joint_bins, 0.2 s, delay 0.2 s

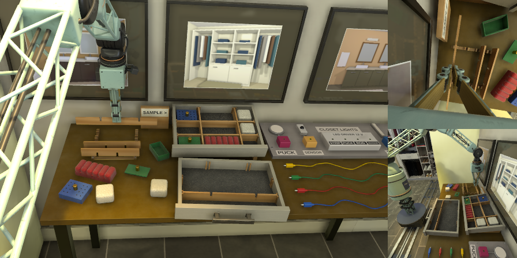R joints 6 63 63 1 50 85, 1052 -104 848, 6 0 -100, -100 1 -6, 4. Torso joints 149. Camera -110 -226 1633, 80 -13 -58, -10 -99 7

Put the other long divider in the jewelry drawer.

134 119 138 129 128 123 0 128
